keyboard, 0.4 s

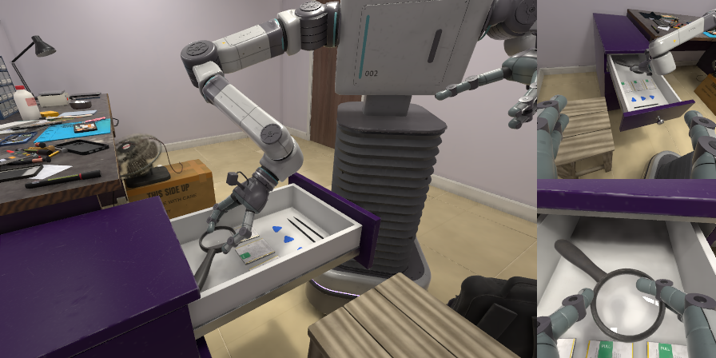R -121 351 474, -66 65 -39, -57 -8 82, 61, tips 0 -45 145, 12 18 143, -12 48 147. L 371 78 475, -85 52 -12, -21 -11 97, 126, tips 0 75 145, 12 -74 147, -12 -74 147. Camera 423, -1 42 91, 100 3 0

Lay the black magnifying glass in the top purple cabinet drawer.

R> a22 f30 s13 x15
